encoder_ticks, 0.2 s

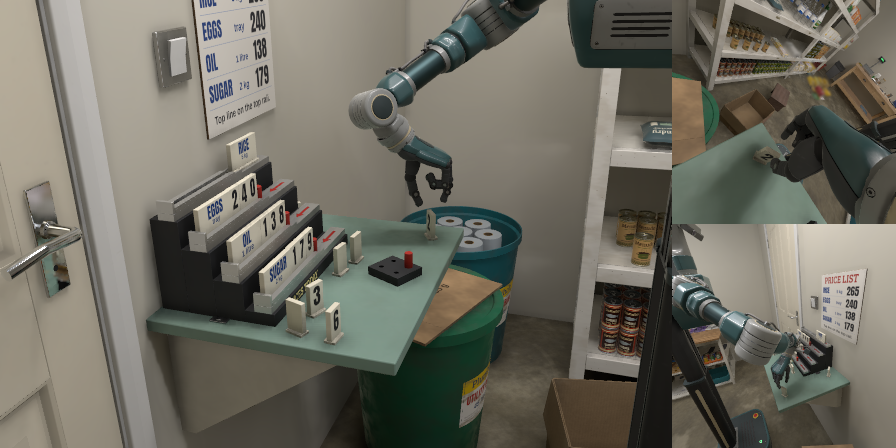R joints 53 53 -90 99 79 -103 -155, 329 -274 885, -6 -3 -100, -90 -43 7, 21, tips 15 22 124, 15 72 125, 7 44 74, -10 40 66, -21 39 60. Torso joints 844. Base. Camera 128 951 1331, 29 -88 -37, -95 -30 -4
2655,2650,1026,3179,2950,875,289,21,15,22,124,15,72,125,7,44,74,-10,40,66,-21,39,60,844,0,0,2048

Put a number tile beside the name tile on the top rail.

2644,2638,1017,3163,2927,891,275,13,15,27,124,15,67,125,7,44,74,-10,40,66,-21,39,60,844,0,0,2048
